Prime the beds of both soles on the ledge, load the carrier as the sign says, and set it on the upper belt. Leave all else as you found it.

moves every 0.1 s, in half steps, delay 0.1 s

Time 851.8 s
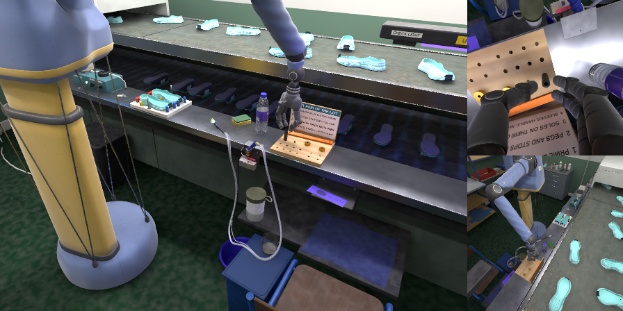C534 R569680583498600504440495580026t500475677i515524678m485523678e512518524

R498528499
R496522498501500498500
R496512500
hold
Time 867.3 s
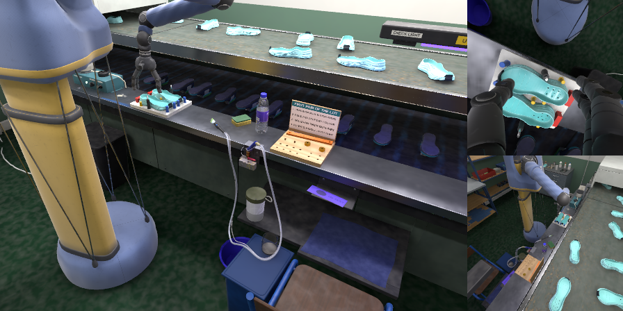C534 R383666675493600499402493519134t500421681i515578682m485577682e488546656

Rt500490497
Ri500504499m500502499
R498494499t500503499i500496500m500497499
R498484499t500513500i500487500m500489499
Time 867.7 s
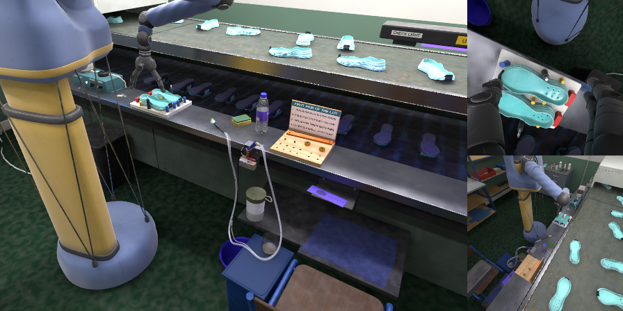C534 R383666675493600499402493519152t500407676i515590678m485590679e488546656

R505474496500502500500i500488500m500489500
R526466485500508500500t500511500i500489500m500489500
R553466470501514498500t500508500i500489500m500489500e551468439
R584480454501522498500t500507500i500489500m500489500e571468402
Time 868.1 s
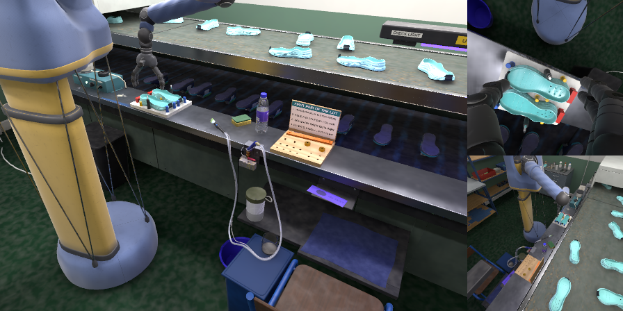C534 R387661673493600499403493523131t500422677i515575678m485576678e491543653

R605498445501526498500t500506500i500490500m500489500
R614506441499530497500t500506500i500496500m500496500
R612508440498530499500t500507500i500496500m500496500
R613508443499530497500t500499500i500499500m500499500e566474340
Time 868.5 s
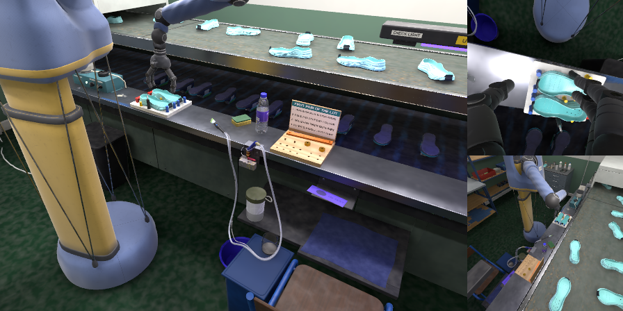C534 R410661662494600501409494541112t500430677i515565678m485565678e506538629

R613506443501528498500t500499500i500495500m500495500e553470335
R613504443501528498500t500503500i500499500m500498500e542468334
R613506443501530498500t500502500m500500499e529470338
R614506441499530497500t500506500i500498500m500498500e519472344
